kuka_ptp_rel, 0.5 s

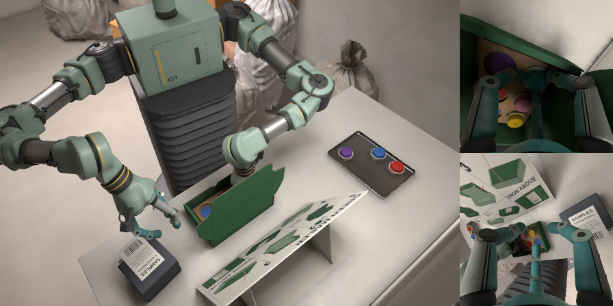R joints 101 54 -87 101 -108 86 -20, 562 -232 250, 33 33 -88, -64 -60 -47, 42, tips 0 -29 147, 25 15 147, -25 14 147. L joints 81 15 -93 98 -141 109 113, 485 31 36, 9 8 -99, 43 90 12, 38, tips 0 27 147, 25 -15 146, -22 -13 146. Torso joints 353. Base. Camera 960 -227 937, -58 24 -78, 44 89 -5

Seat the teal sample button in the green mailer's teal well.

R: PTP_REL {A1 0.02, A2 0.06, A3 0.01, A4 0.11, A5 -0.01, A6 0.00, A7 0.05}
L: PTP_REL {A1 2.76, A2 0.35, A3 0.96, A4 2.29, A5 1.39, A6 2.11, A7 -0.07}
L: GRIP(41.0)
L: SET_thumb({thumb_x 0.0, thumb_y 0.9, thumb_z 0.0})
L: SET_index({index_x -1.3, index_y 0.3, index_z -0.1})
L: SET_middle({middle_x -1.1, middle_y -0.4, middle_z -0.3})
